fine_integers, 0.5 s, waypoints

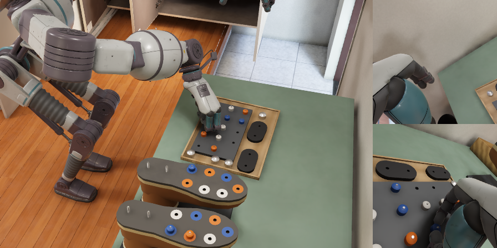R 705 -269 19, 1 0 -100, 65 -76 0, 4, tips 24 41 133, 27 75 136, 9 54 93. L 760 -24 346, 0 0 -100, -100 0 0, 119, tips 22 14 152, 30 -130 154, 6 -130 154. Base. Camera 922 -1332 1052, -19 70 -69, 97 26 0
70462,-26888,1867,29487,10819,114,374,2385,4052,13345,2656,7485,13598,866,5446,9272,76009,-2419,34627,22217,-22203,-13,11900,2152,1357,15193,2991,-12965,15358,581,-13018,15446,0,0,0

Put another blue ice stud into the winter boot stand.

70444,-26894,1815,29489,10829,113,0,2486,4713,12927,2809,6708,13176,868,5455,8651,76007,-2421,34595,22211,-22205,-24,11900,2152,1357,15193,2991,-12965,15358,581,-13018,15446,8,-11,1
